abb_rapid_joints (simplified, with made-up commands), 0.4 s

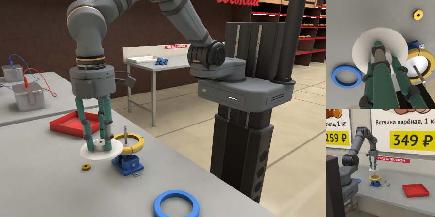R joints -8 5 39 85 -18 67 -35, 629 41 153, -2 0 -100, 34 -94 -1, 37. Torso joints 820. Base. Camera 832 564 444, -58 -74 -34, -79 62 1
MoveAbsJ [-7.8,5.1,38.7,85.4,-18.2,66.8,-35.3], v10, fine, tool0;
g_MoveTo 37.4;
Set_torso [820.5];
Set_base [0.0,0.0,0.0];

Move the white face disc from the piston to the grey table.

MoveAbsJ [-8.9,5.5,51.1,84.7,-13.4,51.8,-30.3], v300, fine, tool0;
g_MoveTo 35.0;
